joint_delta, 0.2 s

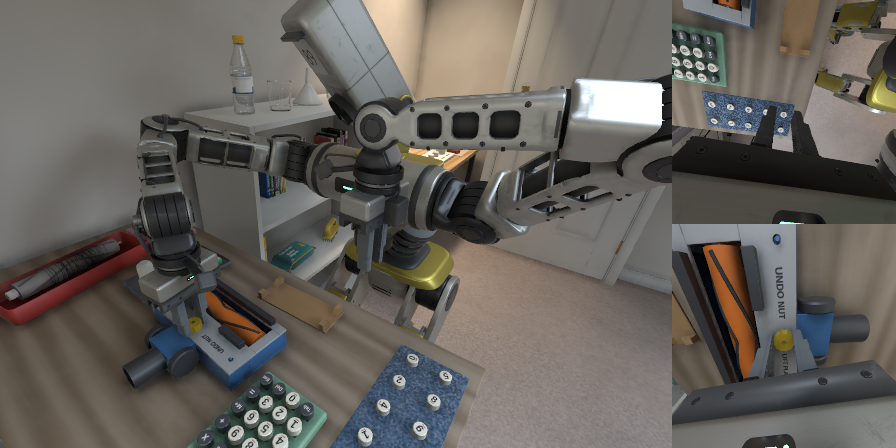R joints 107 32 -106 101 104 -81 -33, 438 -112 55, 0 0 -100, 99 15 0, 25. L joints 146 40 -106 131 -44 82 -10, 247 119 190, 0 0 -100, -100 2 0, 22. Torso joints 238. Base. Camera 635 340 483, -71 -53 -47, -61 79 3

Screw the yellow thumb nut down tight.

R509497486500507511613475 L499500499502498498501500 T501 B500500500
